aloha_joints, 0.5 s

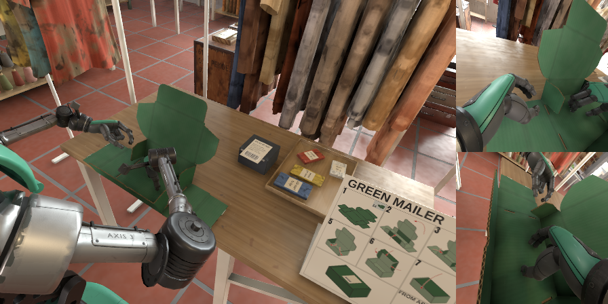R joints 46 37 -72 90 59 -42 -8, 467 -49 17, 1 0 -100, 56 83 0, 51, tips 16 12 124, 23 78 125, 6 78 125, -10 41 64, -21 40 58. L joints 17 19 -8 70 84 -56 -10, 526 138 51, -10 -83 -54, -99 12 0, 24, tips 15 -30 123, 23 -70 125, 7 -69 125, -10 -40 60, -22 -41 55. Torso joints 342. Base. Camera 26 -529 714, 68 32 -66, 49 -87 7
[0.301, 0.340, -0.137, 1.230, 1.461, -0.973, -0.179, 0.25, 0.015, -0.030, 0.123, 0.023, -0.070, 0.125, 0.007, -0.069, 0.125, -0.010, -0.040, 0.060, -0.022, -0.041, 0.055, 0.803, 0.647, -1.248, 1.573, 1.025, -0.732, -0.137, 0.53, 0.016, 0.012, 0.124, 0.023, 0.078, 0.125, 0.006, 0.078, 0.125, -0.010, 0.041, 0.064, -0.021, 0.040, 0.058, 0.342, 0.000, 0.000, 0.000]

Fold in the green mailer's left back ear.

[-0.171, 0.466, 0.021, 1.726, 1.407, -0.855, -0.035, 0.56, 0.015, -0.013, 0.125, 0.024, -0.082, 0.125, 0.007, -0.082, 0.126, -0.010, -0.040, 0.065, -0.021, -0.039, 0.060, 0.794, 0.635, -1.260, 1.544, 1.024, -0.723, -0.151, 0.50, 0.016, 0.016, 0.124, 0.024, 0.080, 0.125, 0.006, 0.079, 0.125, -0.010, 0.041, 0.064, -0.021, 0.040, 0.058, 0.341, 0.000, 0.000, 0.000]
